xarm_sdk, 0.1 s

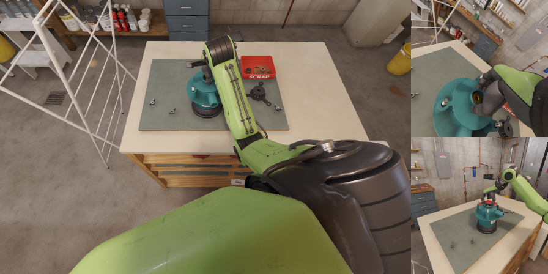R 577 -240 195, 3 -1 -100, 96 -29 3, 38, tips 15 19 124, 23 71 125, 7 72 125, -10 43 56. Base. Head -24 63. Camera 109 -26 694, 41 -18 -89, -40 -92 0
arm.set_servo_cartesian([577.3, -240.3, 194.8, 178.1, 0.0, 73.0])
arm.set_gripper_position(334)
arm.move_thumb(14.7, 18.7, 124.1)
arm.move_index(23.3, 70.9, 125.1)
arm.move_middle(6.8, 72.0, 124.9)
arm.move_ring(-9.8, 42.6, 55.7)
base.move(0.0, 0.0, 0.0)
head.move(-23.7, 63.1)

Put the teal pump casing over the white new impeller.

arm.set_servo_cartesian([576.4, -240.1, 194.7, 178.1, 0.0, 72.9])
arm.set_gripper_position(217)
arm.move_thumb(14.7, 20.7, 124.2)
arm.move_index(23.3, 69.9, 125.1)
arm.move_middle(6.8, 71.0, 124.9)
arm.move_ring(-9.8, 42.5, 55.9)
base.move(-0.1, 0.0, 0.0)
